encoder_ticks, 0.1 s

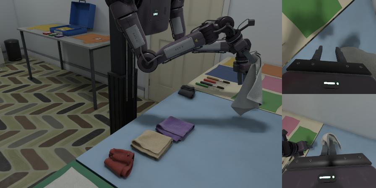R joints 22 -7 -32 99 -7 -76 15, 587 84 1113, 62 34 -71, 46 -89 -1, 4. L joints 14 -1 15 89 -58 -91 88, 538 250 926, 21 0 -98, 69 -71 15, 44. Torso joints 861. Base. Camera 785 -1006 1425, -54 72 -45, 80 61 2
2303,1970,1685,3175,1968,1179,2217,4,2213,2041,2219,3059,1387,1008,3048,44,861,0,0,2048

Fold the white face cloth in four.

2325,1957,1692,3125,1902,1210,2244,6,2212,2041,2219,3060,1387,1009,3049,44,861,0,0,2048
